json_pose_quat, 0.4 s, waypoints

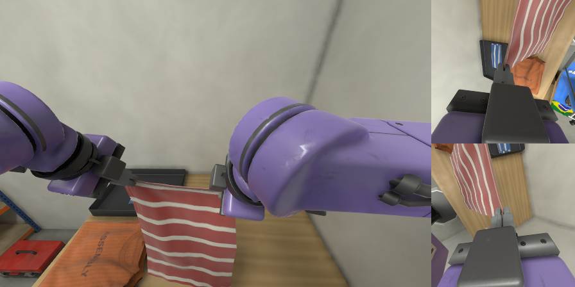R 351 -22 1334, 54 17 -82, 84 -14 53, 6. L 381 198 1337, 52 -9 -85, -84 14 -53, 2. Base. Head 0 30. Camera 143 1 1572, 86 0 -50, 0 -100 0
{"right": {"position": [0.351, -0.022, 1.334], "rotation": [0.127, 0.706, 0.643, 0.269], "gripper": 0.006}, "left": {"position": [0.381, 0.198, 1.337], "rotation": [0.176, -0.619, 0.735, -0.212], "gripper": 0.002}, "base": [0.000, 0.000, 0.000], "head": [0.002, 0.525]}

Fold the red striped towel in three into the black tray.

{"right": {"position": [0.349, -0.022, 1.335], "rotation": [0.128, 0.705, 0.643, 0.270], "gripper": 0.005}, "left": {"position": [0.380, 0.198, 1.338], "rotation": [0.177, -0.619, 0.735, -0.213], "gripper": 0.000}}
